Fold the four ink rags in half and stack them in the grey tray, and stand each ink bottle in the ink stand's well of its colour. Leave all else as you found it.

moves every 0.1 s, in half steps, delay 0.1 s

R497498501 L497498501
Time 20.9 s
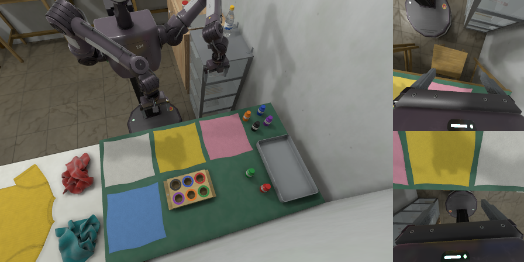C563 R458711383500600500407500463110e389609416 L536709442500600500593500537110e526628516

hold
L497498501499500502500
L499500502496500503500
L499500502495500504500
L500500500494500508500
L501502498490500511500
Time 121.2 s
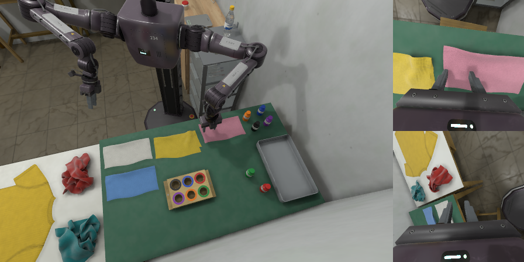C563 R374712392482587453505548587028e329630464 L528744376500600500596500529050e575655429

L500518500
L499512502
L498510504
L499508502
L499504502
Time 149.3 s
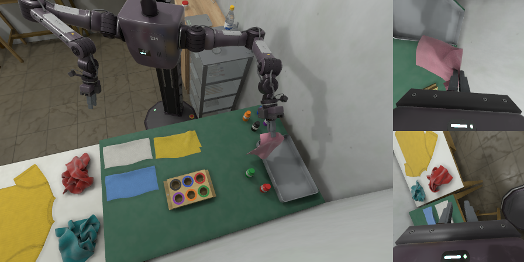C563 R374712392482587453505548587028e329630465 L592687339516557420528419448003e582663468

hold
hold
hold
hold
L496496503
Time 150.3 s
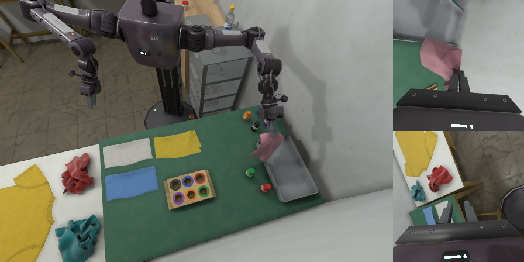C563 R374712392482587453505548587028e329630465 L591687339517557419528419449003e582663468

hold
hold
hold
hold
hold
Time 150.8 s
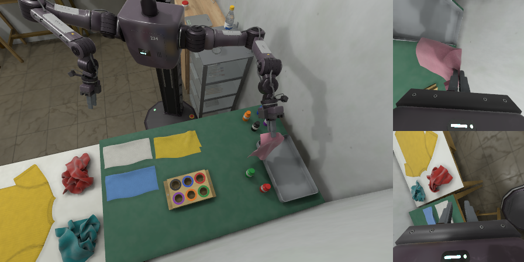C563 R374712392482587453505548587028e329630465 L591687339517557419528419449003e582663468

hold
hold
hold
hold
hold
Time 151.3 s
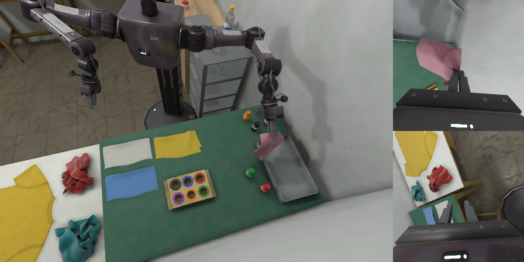C563 R374712392482587453505548587028e329630465 L591687339517557420528419449003e582663468

hold
hold
hold
hold
L505486503499498497500
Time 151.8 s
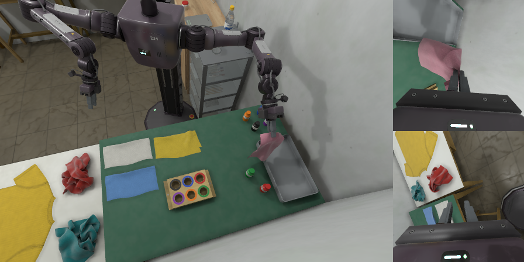C563 R374712392482587453505548587028e329630465 L591687339517557420528419449003e582663468

L516474504497498494500e498504495
L525466504494496490500e500508500
L535460502490496488500
L545466496492496489500
L549474489493496492500
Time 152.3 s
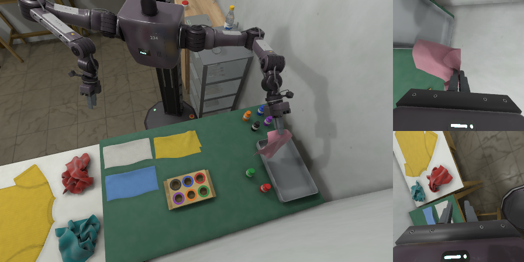C563 R374712392482587453505548587028e329630464 L600679339524551417523414454003e581663469

L548486482495496493500
L550496479495496493500
L548500478497496494500
L549500480497498494500
L547498479497498494500
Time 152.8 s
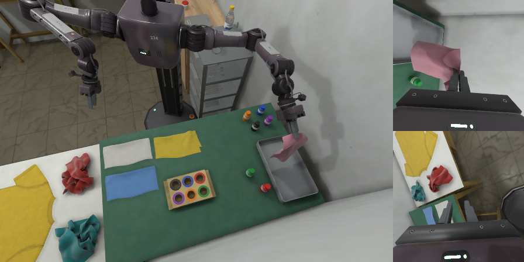C563 R374712392482587453505548587028e329630464 L614678332529546416519411458003e582661463

L548498478497498494500
L548500478497498494500
L544502476496498495500
L541506470496496495500
L535508464
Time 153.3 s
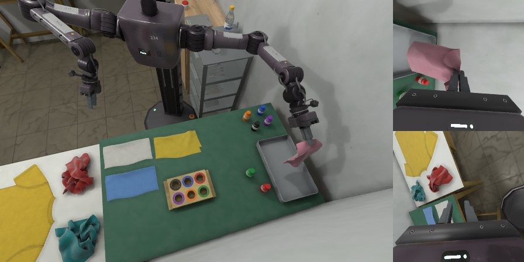C563 R374712392482587453505548587028e329630464 L627679324533542416516409461003e582660455

L526510459496500498500
L519514456495500497500
L514516456
L514514456496500498500
L514514456496500498500
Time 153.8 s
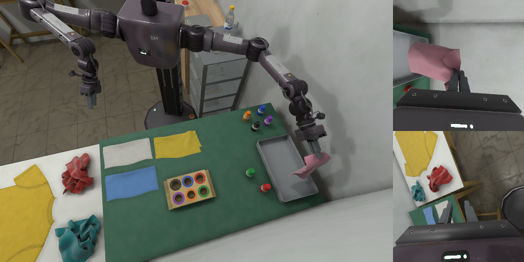C563 R374712392482587453505548587028e329630465 L633684311533539414515408463003e579659441

L514514456496500498500
L510512464
L506506476498498499500
L503500490
L499496502498500499500
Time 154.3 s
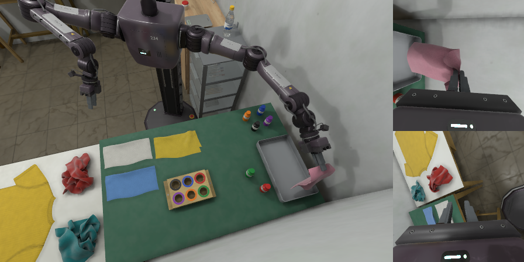C563 R374712391482587453505548587028e329630465 L636687302534538414514407465003e575659429

L497496505
hold
hold
hold
hold
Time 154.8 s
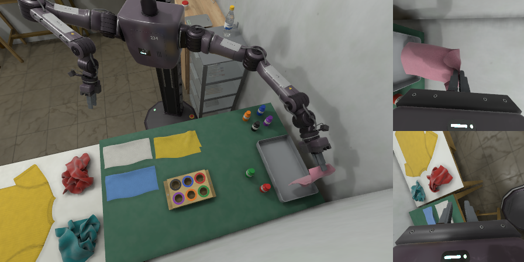C563 R374712392482587453505548587028e329630465 L636687302534537414514407465003e575659429

hold
hold
hold
hold
hold
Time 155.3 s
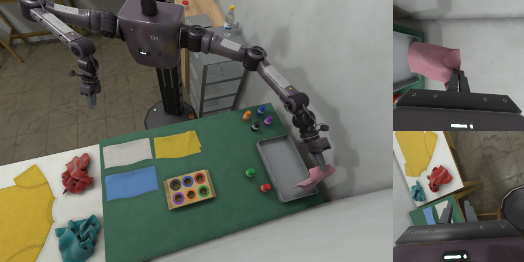C563 R374712392482587453505548587028e329630465 L636687302534537414514407465003e575659429

hold
hold
hold
hold
hold
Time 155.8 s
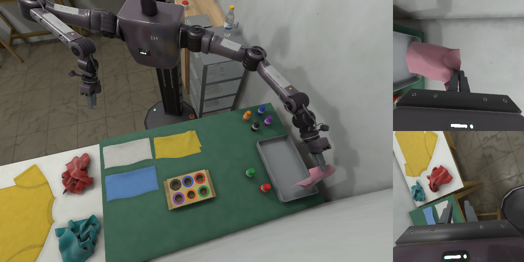C563 R374712392482587453505548587028e329630465 L636687302534537414514407465003e575659429

hold
hold
hold
hold
hold
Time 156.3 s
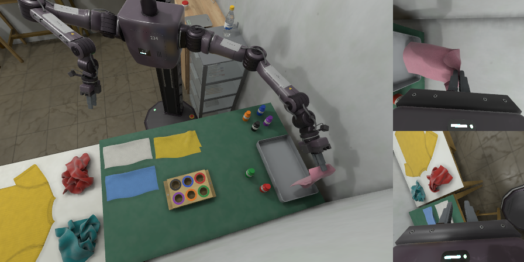C563 R374712392482587453505548587028e329630465 L636687302534537414514407465003e575659429

hold
hold
hold
hold
hold
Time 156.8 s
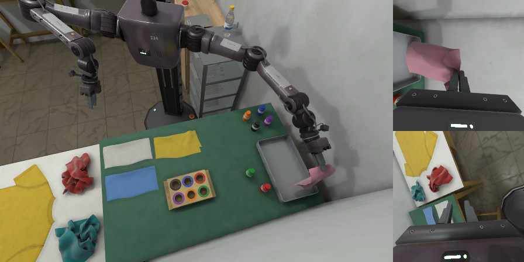C563 R374712392482587453505548587028e329630465 L636687302534537414514407465003e575659429

hold
hold
L495504504502502501500
L492514507502504501500
L489526508504506500500
L490532511506508501500
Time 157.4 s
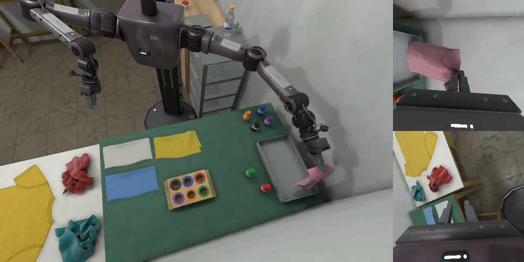C563 R374712392482587453505548587028e329630465 L635690303532539414514408464003e575660429

L488534514508510502500
L488534519508510502500
L489534521510506503500
L490532524513504505500
L489530526515502506500
